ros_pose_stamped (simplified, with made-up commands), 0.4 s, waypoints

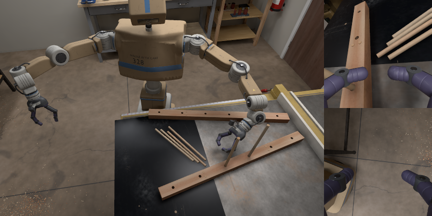R 525 -480 145, 24 17 -96, 32 -94 -9, 65, tips 0 -41 146, 0 41 147. L 562 420 86, 53 -69 -50, -85 -39 -35, 23, tips 0 20 130, 0 -20 130. Base. Camera 1113 210 987, -66 -9 -75, -11 99 -2
right_pose: {position: {x: 0.5250, y: -0.4798, z: 0.1454}, orientation: {x: -0.977, y: -0.155, z: -0.132, w: 0.065}}
right_gripper: {position: 0.0655}
right_thumb: {thumb_x: 0.0000, thumb_y: -0.0415, thumb_z: 0.1456}
right_index: {index_x: 0.0000, index_y: 0.0406, index_z: 0.1467}
left_pose: {position: {x: 0.5616, y: 0.4205, z: 0.0859}, orientation: {x: 0.679, y: -0.537, z: 0.485, w: 0.124}}
left_gripper: {position: 0.0234}
left_thumb: {thumb_x: 0.0000, thumb_y: 0.0200, thumb_z: 0.1296}
left_index: {index_x: 0.0000, index_y: -0.0200, index_z: 0.1304}
base: {forward: 0.0000, left: 0.0000, turn_left: 0.000}

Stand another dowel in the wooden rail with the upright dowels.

right_pose: {position: {x: 0.5252, y: -0.4803, z: 0.1446}, orientation: {x: -0.977, y: -0.155, z: -0.133, w: 0.066}}
right_gripper: {position: 0.0666}
right_thumb: {thumb_x: 0.0000, thumb_y: -0.0416, thumb_z: 0.1456}
right_index: {index_x: 0.0000, index_y: 0.0418, index_z: 0.1466}
left_pose: {position: {x: 0.5564, y: 0.3759, z: 0.0798}, orientation: {x: 0.582, y: -0.727, z: 0.361, w: 0.050}}
left_index: {index_x: 0.0000, index_y: -0.0199, index_z: 0.1304}
base: {forward: 0.0000, left: -0.0001, turn_left: -0.001}
